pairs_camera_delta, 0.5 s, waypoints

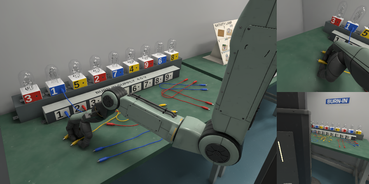R -236 199 757, -23 94 24, -77 -32 55, 8, tips 23 36 128, 24 74 130, 8 53 90, -13 48 80. Base. Camera 554, 0 -86 -51

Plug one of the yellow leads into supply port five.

position x=+0 y=+2 z=+1 grip=-8 thumb thumb_x=-1 thumb_y=+3 thumb_z=+1 index index_x=+0 index_y=-8 index_z=+1 middle middle_x=+0 middle_y=+0 middle_z=+0 ring ring_x=+0 ring_y=+0 ring_z=+0 | base forward=+0 left=+0 turn_left=+0.0
